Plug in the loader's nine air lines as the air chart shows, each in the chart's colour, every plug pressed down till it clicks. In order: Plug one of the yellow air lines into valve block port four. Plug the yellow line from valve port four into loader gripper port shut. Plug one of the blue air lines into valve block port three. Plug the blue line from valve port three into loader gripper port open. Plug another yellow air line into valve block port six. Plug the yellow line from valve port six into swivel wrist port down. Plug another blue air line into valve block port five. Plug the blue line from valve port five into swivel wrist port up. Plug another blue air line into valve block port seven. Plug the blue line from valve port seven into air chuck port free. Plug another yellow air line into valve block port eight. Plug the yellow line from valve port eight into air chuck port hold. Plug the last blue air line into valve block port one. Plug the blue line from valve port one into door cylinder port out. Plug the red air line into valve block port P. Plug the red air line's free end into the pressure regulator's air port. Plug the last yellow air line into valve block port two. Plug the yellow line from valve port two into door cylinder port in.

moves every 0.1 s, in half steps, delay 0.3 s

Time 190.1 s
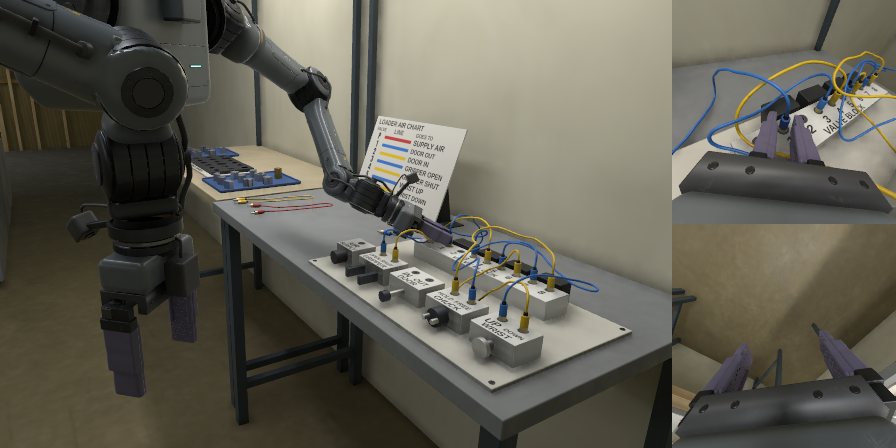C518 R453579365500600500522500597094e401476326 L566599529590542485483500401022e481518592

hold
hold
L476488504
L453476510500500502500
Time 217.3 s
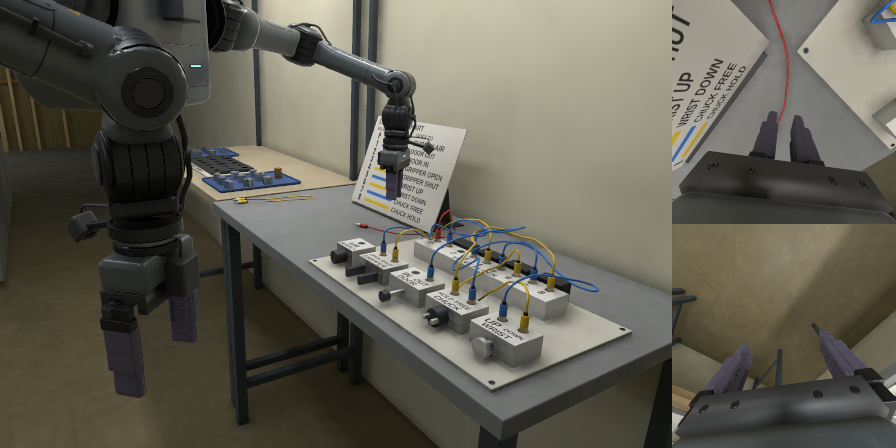C518 R453579365500600500522500597094e401476326 L535592588494600504450500414022e476491604

L457544531516510522500
L470534525513508516500
L482520513
L494506503
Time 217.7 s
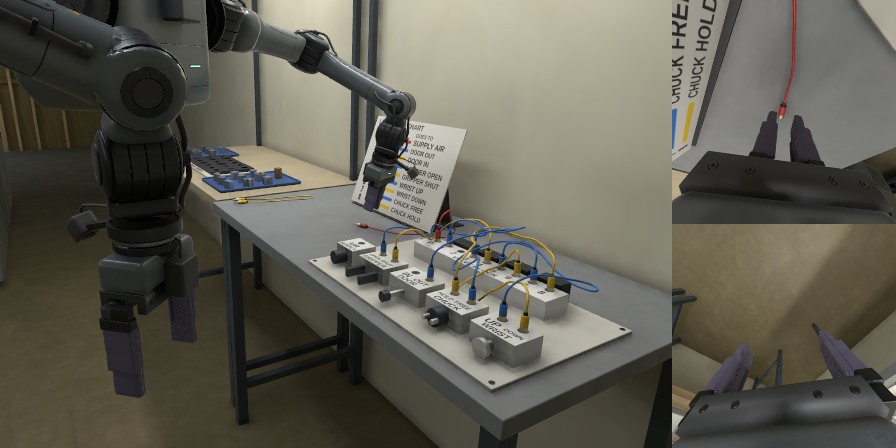C518 R453579365500600500522500597094e401476326 L522602596476596517442500419022e481496601

hold
hold
hold
hold
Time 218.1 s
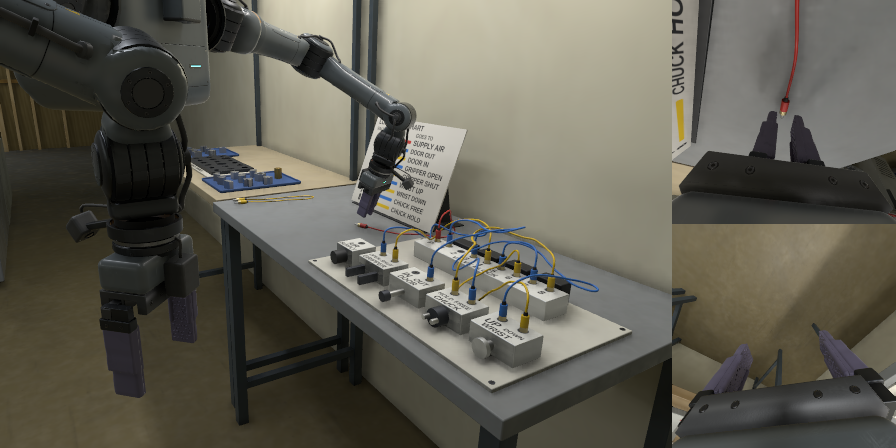C518 R453579365500600500522500597094e401476326 L520605598473594520440500420022e482497600

hold
L500520502
L500538502500498502500
L500542498
L500534498
L500524500
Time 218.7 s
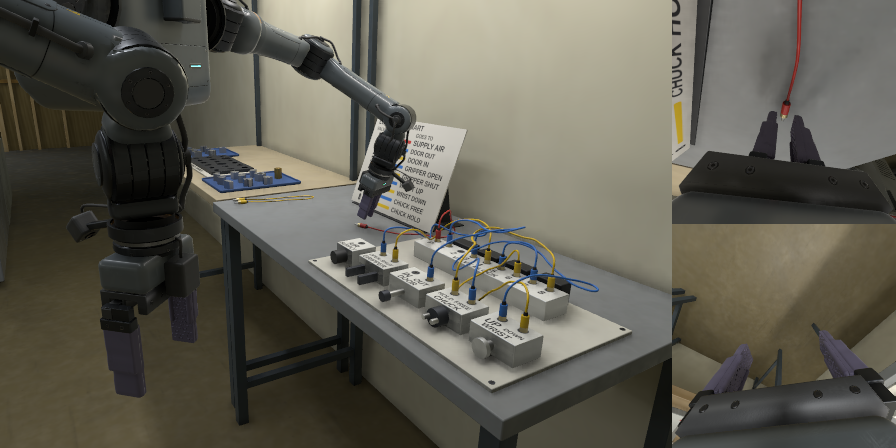C518 R453579365500600500522500597094e401476326 L520609598472594520440500420022e483499598

L500512500
L500504500
L500502500
hold
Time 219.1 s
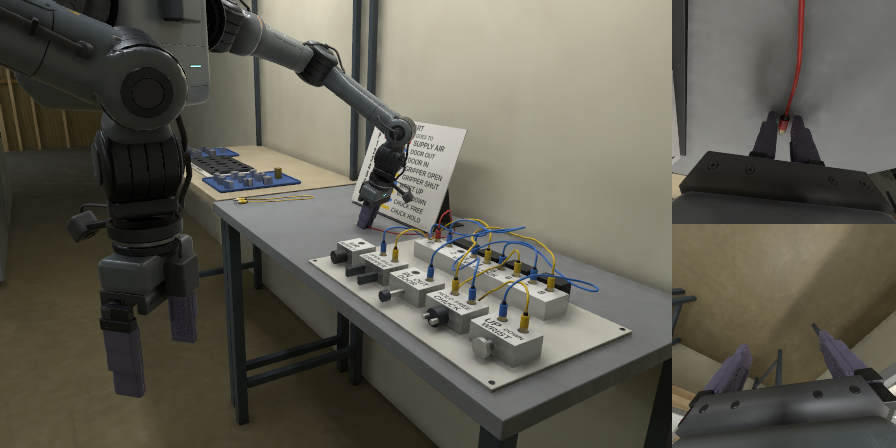C518 R453579365500600500522500597094e401476326 L520614598472594520441500420022e485502596

L500502500500500500478
hold
hold
hold
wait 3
